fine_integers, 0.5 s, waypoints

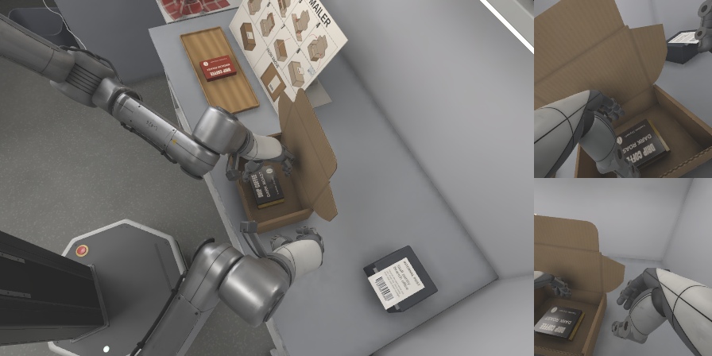R 538 -206 961, 11 46 -88, 96 -27 -2, 30, tips 15 28 134, 25 74 135, 7 74 135, -12 75 132. L 575 -28 886, 0 -11 -99, -99 11 -1, 92, tips 10 3 134, 25 -105 136, 7 -105 136, -11 -105 132. Base. Camera 361 -311 1622, 26 34 -90, 90 -42 10
53797,-20560,96073,-22169,-16748,-5390,2976,1484,2795,13415,2475,7381,13539,657,7402,13514,-1171,7469,13164,57477,-2757,88609,20442,-22828,1185,9192,976,337,13389,2482,-10482,13563,680,-10467,13550,-1095,-10507,13159,0,0,0

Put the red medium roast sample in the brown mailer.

53785,-20446,96104,-22190,-16761,-5373,2968,1502,2777,13382,2473,7325,13554,657,7471,13517,-1173,7457,13162,58341,14443,90792,24438,-18699,1254,9175,1006,336,13394,2469,-10441,13562,673,-10409,13543,-1092,-10455,13145,2,-4,-1
